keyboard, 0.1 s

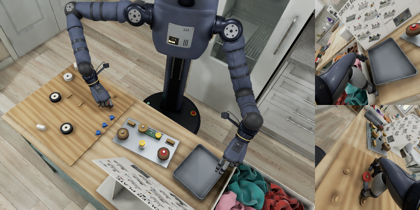R -226 1060 747, 2 100 1, 65 0 -76, 25, tips 16 19 107, 17 75 108, 6 43 73, -10 40 64, -22 39 57. L 335 957 396, 0 100 0, 54 0 84, 96, tips 15 12 123, 24 -105 124, 6 -106 125, -10 -40 66, -21 -39 60. Base. Camera 1075, 4 82 58, 100 -5 0

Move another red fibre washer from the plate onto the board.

R> d3 r13 s3
